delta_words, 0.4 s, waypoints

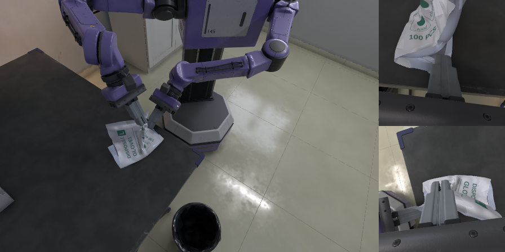R -96 484 351, 39 86 -34, -65 0 -76, 2. L -84 603 418, -50 55 -67, -80 0 59, 0. Camera 1342, 7 82 57, 100 -9 0

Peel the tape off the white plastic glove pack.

R right 73 down 15 near 45 tipaway 3 ccw 10 tipleft 5 open 2 L down 7 near 2 tipaway 1
